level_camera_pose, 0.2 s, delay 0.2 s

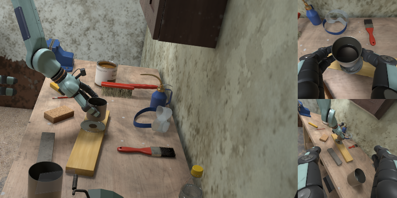R -366 488 956, 68 31 67, 73 -41 -55, 152, tips 0 -92 177, 15 90 178, -15 90 178. L -99 684 1302, 74 65 16, 21 0 -98, 68, tips 0 46 177, 15 -45 178, -15 -45 178. Camera 1672, 7 43 90, 99 -17 0
R409622489568531567573459445152t500500500i500500500m500500500 L475671576574565516521500402068t500500500i500500500m500500500

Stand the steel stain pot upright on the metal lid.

R408622489 L475671575574565516521500402053t500481497i500515498m500515497
